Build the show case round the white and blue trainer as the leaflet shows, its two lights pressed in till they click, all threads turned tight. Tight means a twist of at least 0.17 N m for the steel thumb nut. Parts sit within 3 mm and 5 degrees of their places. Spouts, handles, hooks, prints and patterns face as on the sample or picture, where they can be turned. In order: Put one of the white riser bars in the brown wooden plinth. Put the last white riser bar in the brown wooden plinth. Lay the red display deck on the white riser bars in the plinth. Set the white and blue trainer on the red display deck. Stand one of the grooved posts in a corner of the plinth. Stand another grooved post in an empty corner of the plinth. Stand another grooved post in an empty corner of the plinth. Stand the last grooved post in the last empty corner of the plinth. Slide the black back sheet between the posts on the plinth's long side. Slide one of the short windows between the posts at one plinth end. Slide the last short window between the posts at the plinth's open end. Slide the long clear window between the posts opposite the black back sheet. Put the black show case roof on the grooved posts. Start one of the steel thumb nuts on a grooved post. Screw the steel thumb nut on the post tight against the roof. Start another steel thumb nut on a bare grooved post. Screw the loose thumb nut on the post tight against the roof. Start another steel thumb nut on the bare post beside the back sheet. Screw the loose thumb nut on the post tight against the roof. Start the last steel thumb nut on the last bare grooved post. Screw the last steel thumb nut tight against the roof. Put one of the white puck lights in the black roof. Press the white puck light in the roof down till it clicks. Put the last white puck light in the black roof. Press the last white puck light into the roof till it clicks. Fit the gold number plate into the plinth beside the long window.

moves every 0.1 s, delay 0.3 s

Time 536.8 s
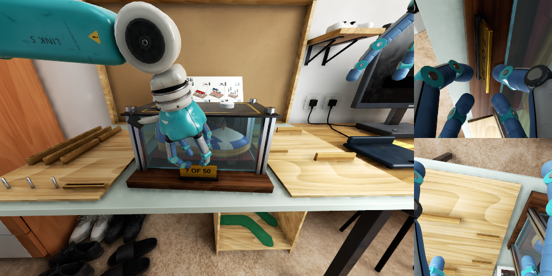C523 R579501301500600500417500556126t500427623i573500623m500572624r427500623e637452260 L495542314520595524433496574030t500522623i522500623m500478623r479500623e414484287 E495523

L485474483
L480469480
L472468482
L464470487t500504500i504500500m500496500r496500500
L458473492t500512500i513500500m500488500r487500500
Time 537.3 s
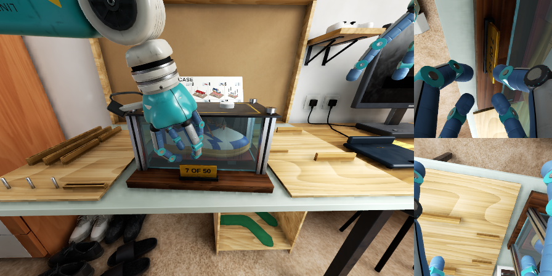C523 R579501301500600500417500556126t500427623i573500623m500572624r427500623e637452260 L490533308521595524433496574030t500522623i522500623m500478623r479500623e409480286 E495523

L454475495t500520500i520500500m500480500r480500500
L452475496t500524500i525500500m500475500r474500500
L452476497t500526500i527500500m500472500r472500500
L453477497t500527500i528500500m500472500r472500500e465482464
L457478497t500523499i525500499m500475499r476500499
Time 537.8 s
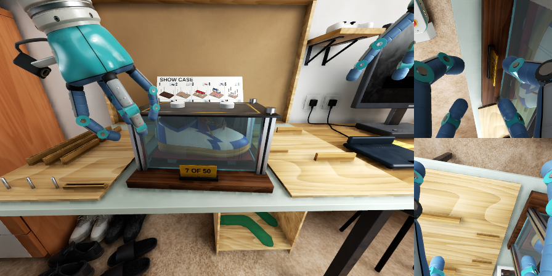C523 R579501301500600500417500556126t500427623i573500623m500572624r427500623e637452260 L468518303520595524433495574060t500537624i536500623m500464623r464500624e389471276 E495523

L468482497
L478488498i507500499m500493499
L489493499
hold
hold
